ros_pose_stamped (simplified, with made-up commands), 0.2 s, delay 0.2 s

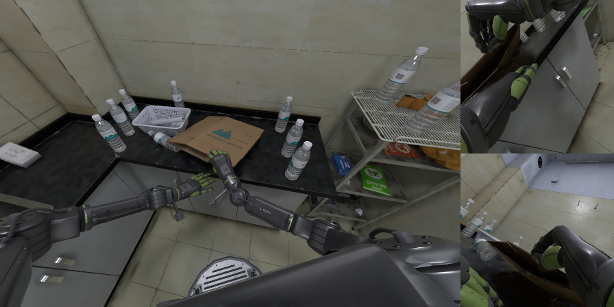R 552 -34 902, 88 28 -39, 38 11 92, 0, tips 14 45 122, 21 51 124, 5 51 123, -12 46 119, -27 51 109. L 460 43 749, 13 -23 -96, -50 83 -27, 22, tips 56 -104 75, 27 -143 97, 3 -139 115, -18 -145 98, -40 -123 86. Base. Head -13 49. Camera 101 -18 1432, 64 -15 -75, -23 -97 0
right_pose: {position: {x: 0.5524, y: -0.0345, z: 0.9021}, orientation: {x: 0.498, y: 0.670, z: 0.446, w: 0.322}}
right_gripper: {position: 0.0000}
right_thumb: {thumb_x: 0.0142, thumb_y: 0.0453, thumb_z: 0.1222}
right_index: {index_x: 0.0207, index_y: 0.0511, index_z: 0.1242}
right_middle: {middle_x: 0.0052, middle_y: 0.0509, middle_z: 0.1235}
right_ring: {ring_x: -0.0115, ring_y: 0.0461, ring_z: 0.1194}
right_little: {little_x: -0.0272, little_y: 0.0513, little_z: 0.1094}
left_pose: {position: {x: 0.4596, y: 0.0434, z: 0.7495}, orientation: {x: -0.265, y: 0.955, z: -0.130, w: 0.031}}
left_gripper: {position: 0.0224}
left_thumb: {thumb_x: 0.0557, thumb_y: -0.1037, thumb_z: 0.0748}
left_index: {index_x: 0.0268, index_y: -0.1432, index_z: 0.0968}
left_middle: {middle_x: 0.0025, middle_y: -0.1391, middle_z: 0.1151}
left_ring: {ring_x: -0.0177, ring_y: -0.1450, ring_z: 0.0975}
left_little: {little_x: -0.0395, little_y: -0.1228, little_z: 0.0855}
base: {forward: 0.0000, left: 0.0000, turn_left: 0.000}
head: {pan: -0.234, tilt: 0.847}

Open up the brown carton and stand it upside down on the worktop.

right_pose: {position: {x: 0.5176, y: -0.0600, z: 0.8999}, orientation: {x: 0.493, y: 0.675, z: 0.448, w: 0.319}}
right_thumb: {thumb_x: 0.0219, thumb_y: 0.0812, thumb_z: 0.0983}
right_index: {index_x: 0.0193, index_y: 0.0309, index_z: 0.1133}
right_middle: {middle_x: 0.0051, middle_y: 0.0427, middle_z: 0.1181}
right_ring: {ring_x: -0.0120, ring_y: 0.0453, ring_z: 0.1192}
right_little: {little_x: -0.0271, little_y: 0.0513, little_z: 0.1094}
left_pose: {position: {x: 0.4143, y: 0.0556, z: 0.7513}, orientation: {x: -0.349, y: 0.925, z: -0.140, w: 0.047}}
left_gripper: {position: 0.0292}
left_thumb: {thumb_x: 0.0556, thumb_y: -0.1038, thumb_z: 0.0747}
left_index: {index_x: 0.0269, index_y: -0.1432, index_z: 0.0966}
left_middle: {middle_x: 0.0039, middle_y: -0.1533, middle_z: 0.1023}
left_ring: {ring_x: -0.0176, ring_y: -0.1441, ring_z: 0.0974}
left_little: {little_x: -0.0396, little_y: -0.1235, little_z: 0.0848}
base: {forward: -0.0001, left: 0.0000, turn_left: 0.000}
